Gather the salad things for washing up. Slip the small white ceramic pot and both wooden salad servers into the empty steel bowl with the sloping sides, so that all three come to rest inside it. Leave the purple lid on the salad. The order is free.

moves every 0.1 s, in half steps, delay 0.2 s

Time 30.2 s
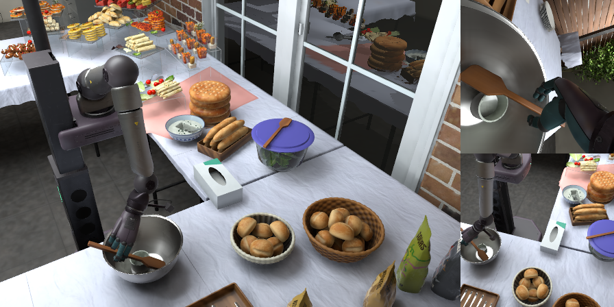C535 R411755470452588499503500400039t515520624i523574626m506574625r490541562l478540556e418626528

Rr500500502
Rr500500502l501500502
hold
Rr500499501
Rl500499501
R500500500
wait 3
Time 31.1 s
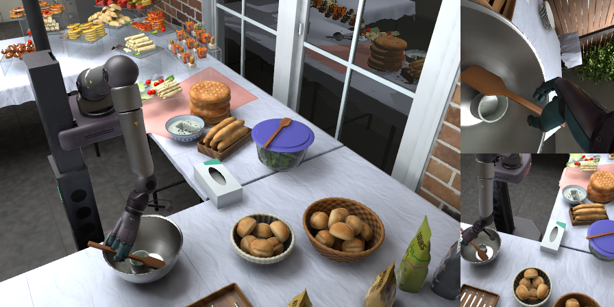C535 R411755470452588499503500400040t515519624i523574626m506574625r490540566l478539560e418626528

R510478502
R524454503t500498500i501502500m500502500
R544424506500498500500
R557408513501496499500e481436536
R571400522503494497500e478430541
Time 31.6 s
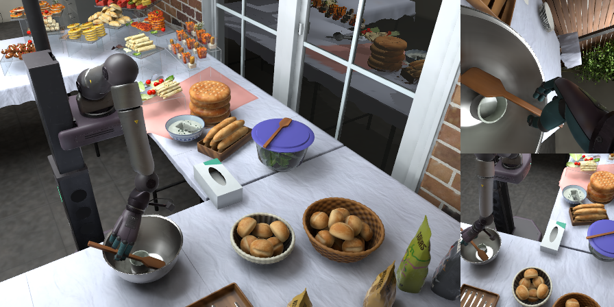C535 R413752470452588499503500400040t515519624i523574626m506574625r490540566l478539560e418624529

R578402535502492496500e479434546
R584418554503488494500e488442549
R587436572505484493500e495450551
R588456588506482492500e500458548
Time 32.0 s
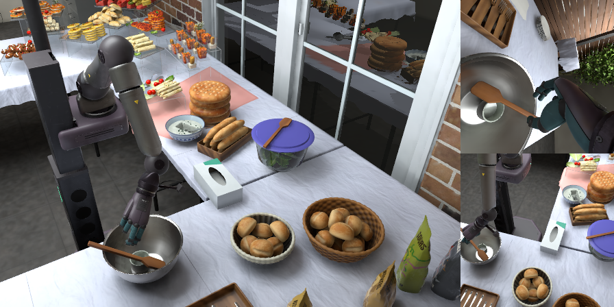C535 R424736473453588498506501400043t515518624i524576626m506576625r490540566l478539560e415612536

R589468598506480492500e506466546
R586480603505480490500e509474543
R584486605505478490500
R583490606506478489500
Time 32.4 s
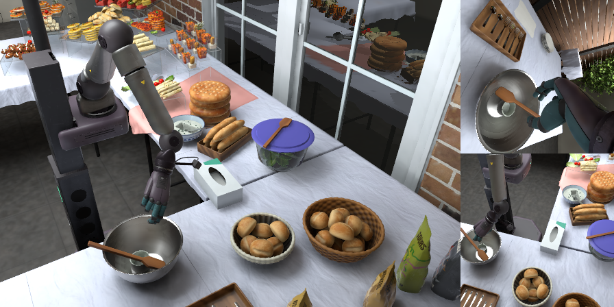C535 R440727487457590496516503401043t515518624i524576626m506576625r490540566l478539560e414604544

R581492607508478490500
R580492609508478490500e514490533
R581494607508478490500e516494529
R580494606506478489500e517496528
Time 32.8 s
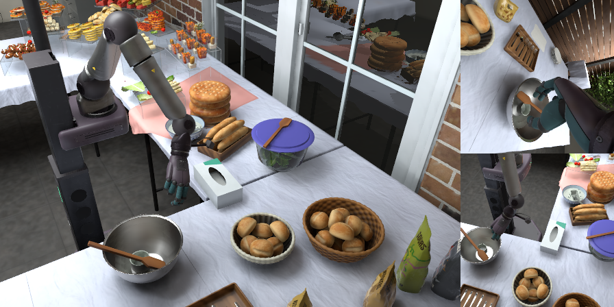C535 R455725505464593494529505405043t515518624i524576626m506576625r490540566l478539560e417601552

R580494606506478489500e521498529
R580494609506478489500e523502531
R581494607506478489500e524504529
R581494607506478489500e526508528
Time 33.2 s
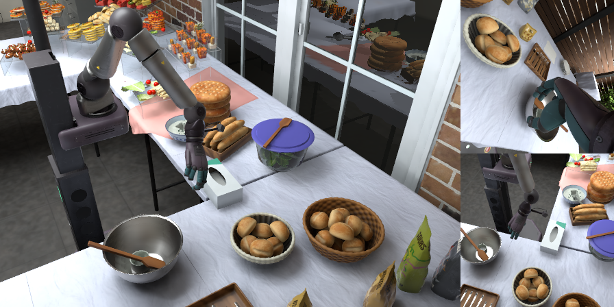C535 R468724521469595493541506409043t515518624i524576626m506576625r490540566l478539560e420600557

R580494606506478489500e527510527
R580494606506480492500e530512527
R580494606506478492500e533514527
R580494606506478489500e533516527
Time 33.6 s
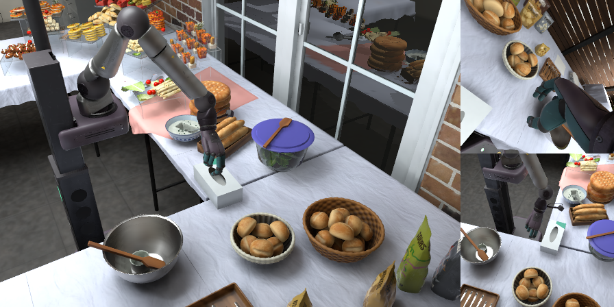C535 R484723542477597492554506416043t515518624i524576626m506576625r490540566l478539560e424601563

R580494606506478489500e533518527
R580496606506478489500e534522529
R580494606506478489500e535526527
R578494604506478489500
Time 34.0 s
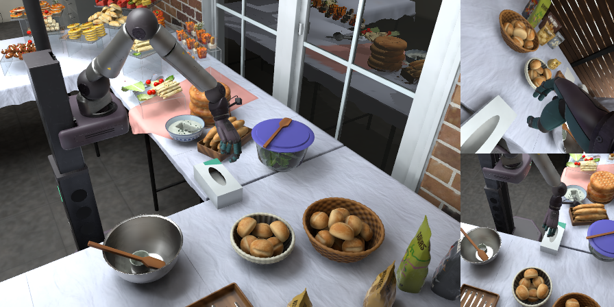C535 R497723559482598493564506423043t515518624i524576626m506576625r490540566l478539560e430604567

R578492604506478489500
R578494604506478489500
R580494606506478489500e540538532
R580496606506480489500e541544530
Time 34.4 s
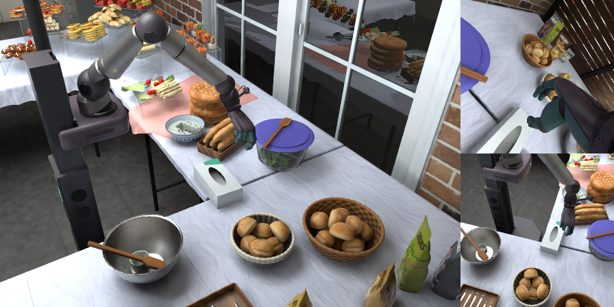C535 R513722579490599495575504434043t515518624i524576626m506576625r490540566l478539560e436608573

R581498605506480489500
R581502605506482492500
R580506603505484493500
R577512600503488494500
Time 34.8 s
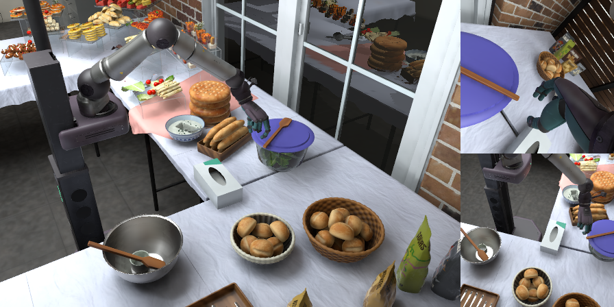C535 R526721596495600497582502443043t515518624i524576626m506576625r490540566l478539560e443615579

R573516596503492494500e544576555
R560518578e537572547
R543516556
R523508531
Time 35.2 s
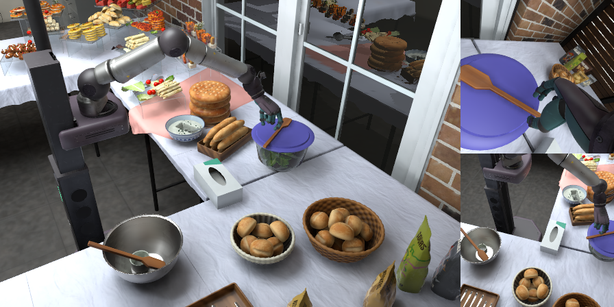C535 R540723614499600499587501450043t515518624i524576626m506576625r490540566l478539560e451627588

hold
hold
hold
hold
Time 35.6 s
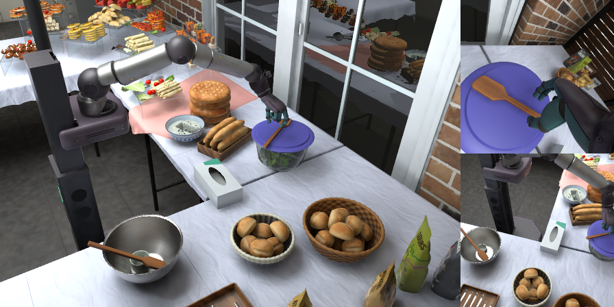C535 R548726624500600500587500451043t515518624i524576626m506576625r490540566l478539560e454634593

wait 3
R499498499
hold
hold
R499518499500498500500
R500538500
R500550500
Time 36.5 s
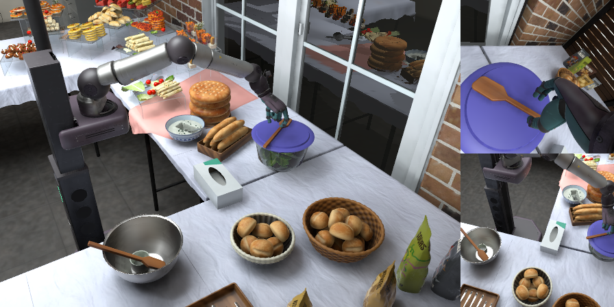C535 R548726624500600500587500451043t515518624i524576626m506576625r490540566l478539560e454634593

R500548500
R499542499
R497536500
R497524500
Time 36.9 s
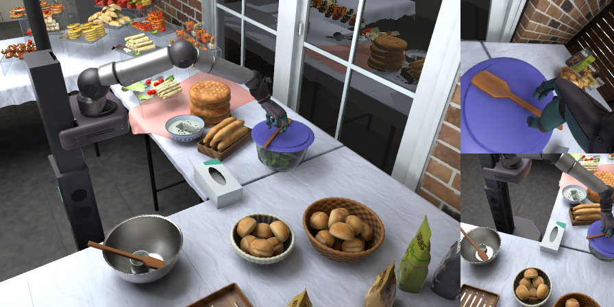C535 R548734624500600500588500452043t515518624i524576626m506576625r490540566l478539560e456638594

hold
hold
Rt500506500i500494500m500495500
hold
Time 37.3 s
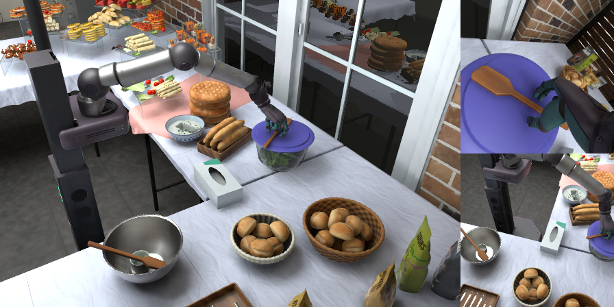C535 R548738624500600500588500452043t515518624i524576626m506576625r490540566l478539560e457641595

Rm500495500
Rt500505500i500494500m500495500
Rt500504500i500494500m500495500
Rt500501500i500496500m500495500
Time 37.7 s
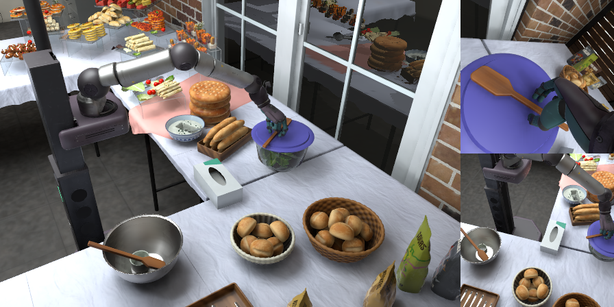C535 R548738624500600500588500452033t515523624i524571626m506571625r490540566l478539560e457641595

Rm500499500
Rt501510498i499494499m500497499r500500499l501501499
Rt502519495i498491497m500494497r500500497l501500497
Rt502524493i498488496m499491496
R499496499r500500497l501500497
R496478496i498487497m499490497r500500497l501500497
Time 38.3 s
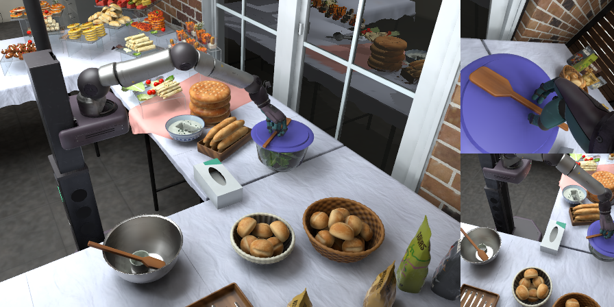C535 R548738624500600500588500452028t515524624i524568626m507567625r490540565l479539559e457641595

R493458493e492476485
R492444491r500500497l500500498e488466481
R491446490r500500497l500500498
R493462493
